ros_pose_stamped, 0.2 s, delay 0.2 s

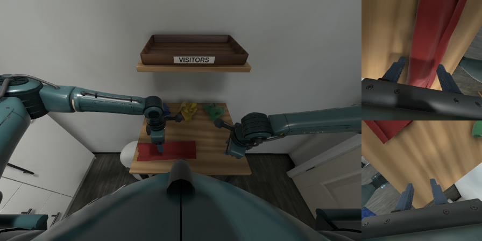R 360 -195 90, 26 0 -97, 89 -38 24, 38. L 402 87 63, 0 -1 -100, -100 -7 0, 70. Base. Head 0 48. Camera 108 -1 536, 67 0 -74, 0 -100 0
right_pose: {position: {x: 0.3601, y: -0.1950, z: 0.0895}, orientation: {x: 0.823, y: 0.552, z: 0.108, w: 0.071}}
right_gripper: {position: 0.0375}
left_pose: {position: {x: 0.4024, y: 0.0874, z: 0.0634}, orientation: {x: 0.730, y: -0.683, z: 0.003, w: 0.003}}
left_gripper: {position: 0.0700}
base: {forward: 0.0000, left: 0.0000, turn_left: 0.000}
head: {pan: 0.001, tilt: 0.838}

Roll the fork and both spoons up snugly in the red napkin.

right_pose: {position: {x: 0.3618, y: -0.2140, z: 0.0947}, orientation: {x: 0.837, y: 0.530, z: 0.111, w: 0.072}}
right_gripper: {position: 0.0405}
left_pose: {position: {x: 0.4095, y: 0.0814, z: 0.0594}, orientation: {x: 0.732, y: -0.682, z: 0.001, w: 0.005}}
left_gripper: {position: 0.0730}
base: {forward: -0.0002, left: -0.0002, turn_left: 0.000}
head: {pan: 0.003, tilt: 0.836}
